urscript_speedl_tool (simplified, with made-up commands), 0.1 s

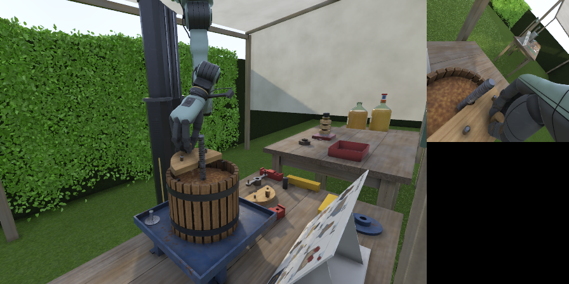R -88 187 649, -10 99 7, -52 1 -85, 10, tips 19 38 148, 31 67 150, 7 69 149, -13 52 67. Base. Camera 519, -1 26 97, 100 3 0

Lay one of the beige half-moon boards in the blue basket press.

speedl(in_tool([0.005, 0.002, 0.031, 0.00, 0.00, 0.00]), a=5)
rq_move(255)
set_thumb([0.000, 0.000, 0.000])
set_index([0.000, 0.000, 0.000])
set_middle([0.000, 0.000, 0.000])
set_ring([0.000, 0.000, 0.000])
set_base([0.000, 0.000, 0.00])
